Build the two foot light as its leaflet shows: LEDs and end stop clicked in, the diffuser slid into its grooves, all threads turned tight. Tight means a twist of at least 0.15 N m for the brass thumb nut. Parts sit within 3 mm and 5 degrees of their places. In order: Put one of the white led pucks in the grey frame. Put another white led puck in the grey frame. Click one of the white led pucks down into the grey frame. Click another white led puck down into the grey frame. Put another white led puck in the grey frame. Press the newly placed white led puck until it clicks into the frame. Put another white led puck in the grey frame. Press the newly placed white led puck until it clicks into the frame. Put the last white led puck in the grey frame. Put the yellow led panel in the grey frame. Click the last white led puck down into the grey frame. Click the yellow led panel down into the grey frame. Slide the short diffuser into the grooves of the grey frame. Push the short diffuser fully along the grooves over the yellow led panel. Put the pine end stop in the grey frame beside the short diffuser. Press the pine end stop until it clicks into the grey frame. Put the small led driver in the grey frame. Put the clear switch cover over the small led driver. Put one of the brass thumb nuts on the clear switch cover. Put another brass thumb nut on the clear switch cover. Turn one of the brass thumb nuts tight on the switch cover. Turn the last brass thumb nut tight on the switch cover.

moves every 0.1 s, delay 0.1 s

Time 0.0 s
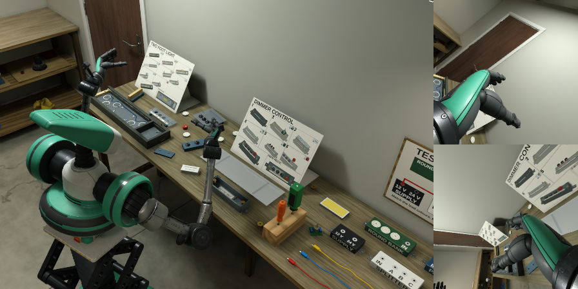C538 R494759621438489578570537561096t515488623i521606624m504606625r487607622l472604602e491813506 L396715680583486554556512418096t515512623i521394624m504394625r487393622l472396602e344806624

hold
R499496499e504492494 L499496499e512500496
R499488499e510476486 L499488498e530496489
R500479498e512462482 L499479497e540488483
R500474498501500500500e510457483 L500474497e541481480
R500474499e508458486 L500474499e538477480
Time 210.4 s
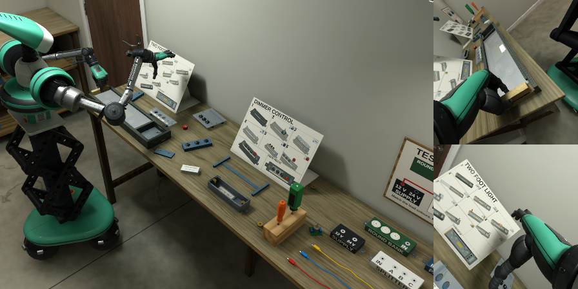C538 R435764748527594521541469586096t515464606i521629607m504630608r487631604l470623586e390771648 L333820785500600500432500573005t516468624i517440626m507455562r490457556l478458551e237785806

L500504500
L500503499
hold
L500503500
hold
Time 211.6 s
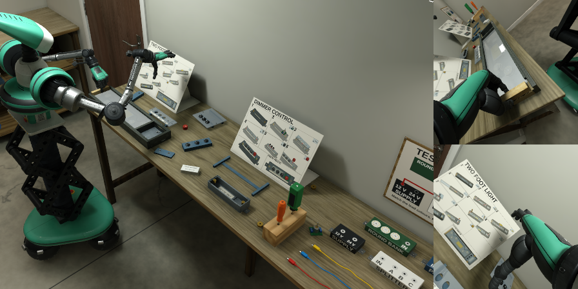C538 R435764748527594521541469586096t515464606i521629607m504630608r487631604l470623586e390771648 L333822785500600500432500573008t517470624i516439626m507455562r490457556l478458551e236785806

Lt499507500i499491499m500501504r500502504l501502502
Lt499505500i499493499m500501506r500501504l500501503
Lt499503500m500500506r500502507l501502505
Lm500500506l500501504
L500496500m500501505r500500503
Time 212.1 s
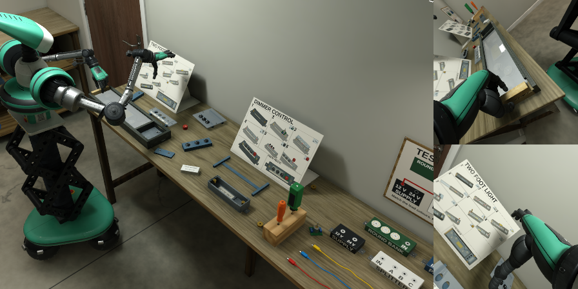C538 R435764748527594521541469586096t515464606i521629607m504630608r487631604l470623586e390771648 L333822785500600500432500573018t516476624i516430625m507456569r490459562l479460555e236785806

L500490500m500501504r500500502l500500502
L500486500r500500502
L500486500l500500502e501493504
L499489500r500500501
Ll501500501
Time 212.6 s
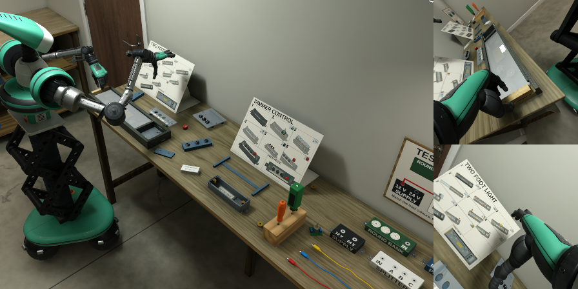C538 R435764748527594521541469586096t515464606i521629607m504630608r487631604l470623586e390771648 L333817785500600500432500573017t515476624i516430625m507457574r490459565l478460559e237783807

hold
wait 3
Lt500495500i500503500
hold
Lt500495500i500504500
Lt499495500i499504500
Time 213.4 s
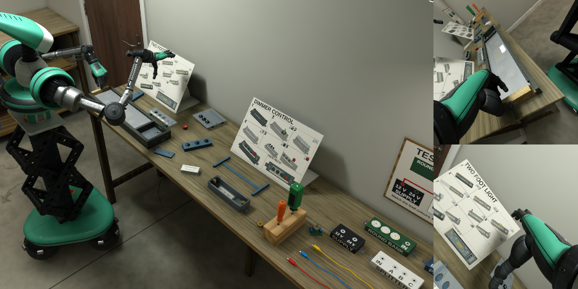C538 R435764748527594521541469586096t515464606i521629607m504630608r487631604l470623586e390771648 L333816785500600500432500573012t515472624i516433625m507457574r490459566l479460559e237783807

hold
Lt500496500i500504500
Lt500495500i500504500
Lt500495500i500504500
Lt500495500i501504500
